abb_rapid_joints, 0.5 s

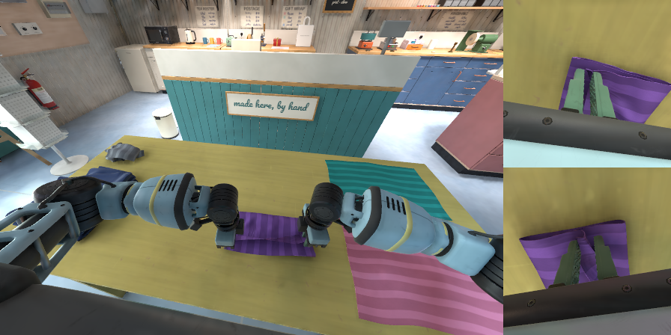R joints 85 34 -84 106 66 -87 -23, 437 -130 822, 0 0 -100, -100 -8 0, 20. L joints 89 34 -91 113 67 -85 -4, 397 113 822, 0 0 -100, 100 9 0, 10. Torso joints 447. Base. Head 9 43. Camera 172 12 1367, 72 11 -68, 15 -99 0
T_ROB_R: MoveAbsJ [85.4,33.8,-84.1,106.1,66.5,-87.3,-23.1], vmax, fine, tool0;
T_ROB_R: g_MoveTo 19.6;
T_ROB_L: MoveAbsJ [89.1,33.6,-91.5,113.2,67.0,-84.5,-3.9], vmax, fine, tool0;
T_ROB_L: g_MoveTo 9.8;
Set_torso [447.4];
Set_base [0.0,0.0,0.0];
Set_head [8.5,42.9];

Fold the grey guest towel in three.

T_ROB_R: MoveAbsJ [85.2,34.1,-84.1,106.9,66.3,-87.4,-22.6], vmax, fine, tool0;
T_ROB_L: MoveAbsJ [88.9,33.7,-91.6,113.8,66.8,-84.6,-3.4], vmax, fine, tool0;
T_ROB_L: g_MoveTo 19.7;
Set_base [0.2,0.0,0.0];
